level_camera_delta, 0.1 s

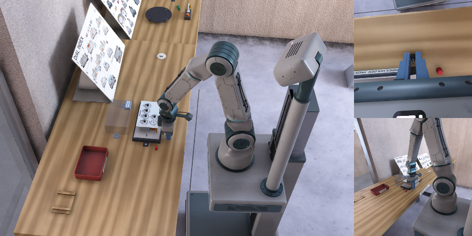R -13 1459 1171, 1 100 0, -10 0 -100, 9. Base. Camera 1489, 1 75 66, 100 -2 0

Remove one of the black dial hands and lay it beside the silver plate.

R500514500500500500491 B500500500
